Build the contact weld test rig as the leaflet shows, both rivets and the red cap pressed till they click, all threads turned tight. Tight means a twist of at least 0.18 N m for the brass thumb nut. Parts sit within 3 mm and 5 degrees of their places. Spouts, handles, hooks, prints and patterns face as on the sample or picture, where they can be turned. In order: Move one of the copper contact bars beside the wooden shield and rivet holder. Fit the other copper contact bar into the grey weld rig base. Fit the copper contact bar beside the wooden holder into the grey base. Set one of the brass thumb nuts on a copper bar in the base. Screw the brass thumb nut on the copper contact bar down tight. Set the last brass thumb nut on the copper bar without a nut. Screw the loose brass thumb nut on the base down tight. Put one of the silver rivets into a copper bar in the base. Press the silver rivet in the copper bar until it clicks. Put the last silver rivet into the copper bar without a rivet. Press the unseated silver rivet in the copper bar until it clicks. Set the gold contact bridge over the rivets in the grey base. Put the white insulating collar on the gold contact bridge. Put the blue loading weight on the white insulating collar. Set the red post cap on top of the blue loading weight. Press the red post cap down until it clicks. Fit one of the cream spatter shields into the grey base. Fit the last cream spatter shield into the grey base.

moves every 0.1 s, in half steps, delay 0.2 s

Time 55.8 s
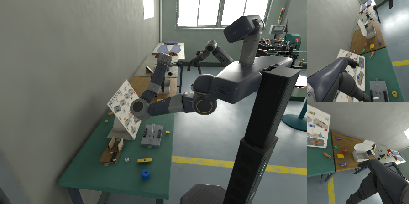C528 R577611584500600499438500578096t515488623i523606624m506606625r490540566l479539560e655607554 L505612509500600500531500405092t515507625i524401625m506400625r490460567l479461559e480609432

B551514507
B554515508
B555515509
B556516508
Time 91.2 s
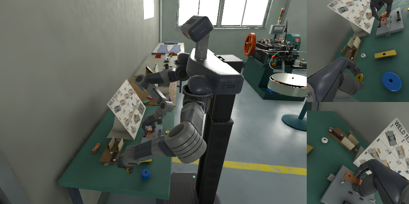C528 R489681480501600508401500517017t515529624i524561626m506561625r490543556l478542551e477615537 L462685406500600500555500417020t515471624i524436625m506437625r490456555l478458551e520584344

R503506500
hold
hold
hold
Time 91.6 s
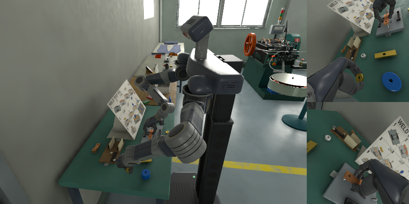C528 R490684480501600508401500515017t515529624i524561626m506561625r490543556l478542551e478616536 L462685406500600500555500417020t515471624i524436625m506437625r490456555l478458551e520584344

hold
hold
R501498504
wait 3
R501500504500496500500
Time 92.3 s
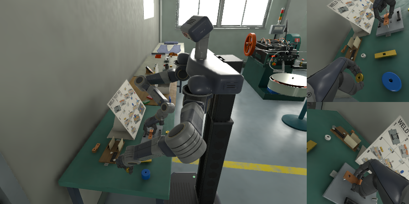C528 R490684481501600508401500515017t515529624i524561626m506561625r490543556l478542551e478616537 L462685406500600500555500417020t515471624i524436625m506437625r490456555l478458551e520584344

R503504506501494501500
R503504506
R503506503
R501510501
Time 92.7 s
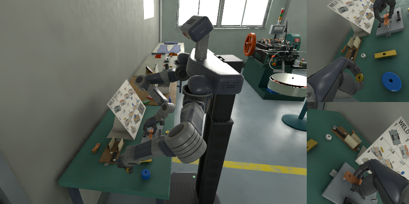C528 R490685481501600509401499513017t515529624i524561626m506561625r490543556l478542551e478616537 L462685406500600500555500417020t515471624i524436625m506437625r490456555l478458551e520584344

R501512501
hold
R503500503
Re497492497
